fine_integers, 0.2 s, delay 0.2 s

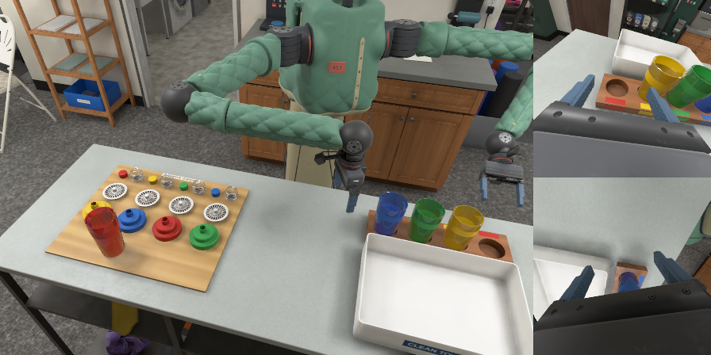R 706 -182 200, 0 0 -100, -100 1 0, 105. L 766 318 153, 85 -40 -34, -42 -91 0, 92. Base. Camera 1441 -554 987, -73 14 -67, 18 98 1
70638,-18193,19990,-22047,22316,13,10527,76614,31823,15279,23321,-5144,16347,9200,0,0,0

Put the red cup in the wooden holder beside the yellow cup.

69700,-28111,20008,-22085,22354,12,10527,76603,31816,15284,23320,-5137,16349,9200,-5,7,-2
